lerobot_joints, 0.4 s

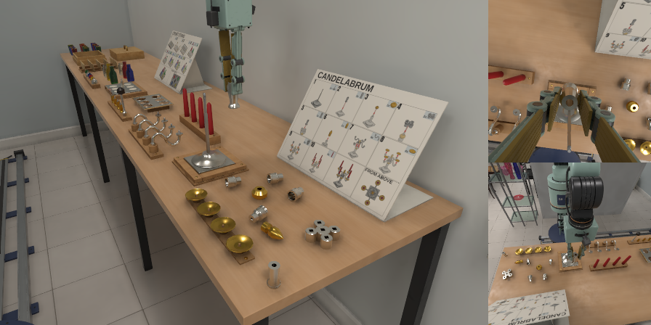R joints 0 48 90 0 41 0, 899 2 239, 2 0 -100, 1 -100 0, 34. Torso joints 220. Base. Camera 412 -921 507, 44 78 -45, 87 -50 -2
{"j1.pos": -0.1, "j2.pos": 47.6, "j3.pos": 89.8, "j4.pos": -0.1, "j5.pos": 41.3, "j6.pos": -0.5, "grip.pos": 19, "t1.pos": 219.9, "forward.pos": 0.0, "left.pos": 0.0, "turn_left.pos": 0.0}

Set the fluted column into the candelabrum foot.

{"j1.pos": 0.6, "j2.pos": 38.5, "j3.pos": 97.6, "j4.pos": -0.2, "j5.pos": 44.3, "j6.pos": -1.6, "grip.pos": 0, "t1.pos": 219.8, "forward.pos": 0.0, "left.pos": 0.0, "turn_left.pos": 0.0}
